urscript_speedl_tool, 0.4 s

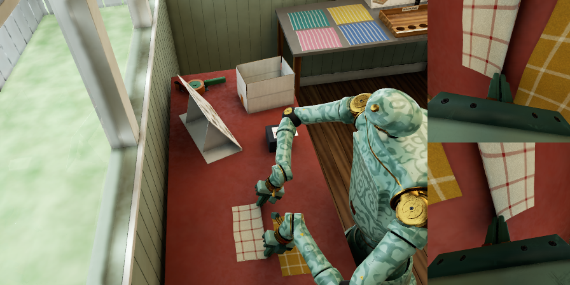R 53 1333 973, -44 90 -1, -90 -44 -5, 2. L 63 1335 739, -44 90 0, 90 43 5, 2. Base. Camera 1353, -8 70 71, 99 11 0

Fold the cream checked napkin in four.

speedl(in_tool([0.000, -0.009, -0.015, 0.16, 0.01, 0.00]), a=5) # right
rq_move(200) # right
speedl(in_tool([-0.002, 0.007, -0.015, -0.16, -0.01, -0.01]), a=5) # left
rq_move(200) # left
set_base([0.000, 0.000, 0.000])
